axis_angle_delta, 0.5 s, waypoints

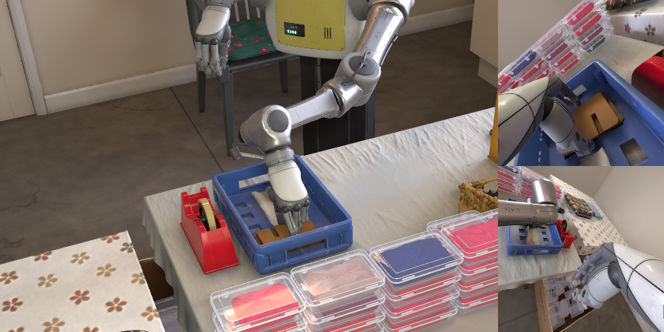R 581 -59 241, 0 0 -100, 100 0 0, 17, tips 16 34 134, 25 67 135, 6 67 136, -11 68 132. L 890 243 37, 1 1 -100, -70 -71 -1, 48, tips 11 -6 134, 16 -93 136, 7 -48 70, -11 -45 62. Camera 2055 782 1030, -74 -39 -54, -43 90 -7

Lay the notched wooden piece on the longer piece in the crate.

right position: 0.0 0.0 0.0; gripper: 1.7; thumb: 0.0 0.0 0.0
left position: 0.0 0.0 0.0; gripper: 5.2; thumb: 0.0 0.3 0.0; index: 0.0 -0.3 0.0; middle: 0.0 0.0 -0.1; ring: 0.0 0.0 0.0
